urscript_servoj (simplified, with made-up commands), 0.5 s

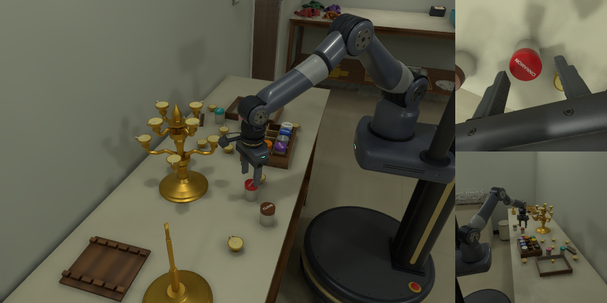R joints -43 59 55 0 66 -2, 491 407 85, 0 -1 -100, 71 -71 0, 58. Torso joints 507. Base. Camera 321 1194 729, 24 -79 -57, -96 -30 0
servoj([-0.7568, 1.0355, 0.9559, -0.0017, 1.1551, -0.0301])
rq_move(120)
set_torso([0.507])
set_base([0.000, 0.000, 0.0000])

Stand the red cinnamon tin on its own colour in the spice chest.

servoj([-0.7683, 1.0629, 0.9463, -0.0016, 1.1375, -0.0190])
set_base([0.000, 0.000, -0.0001])
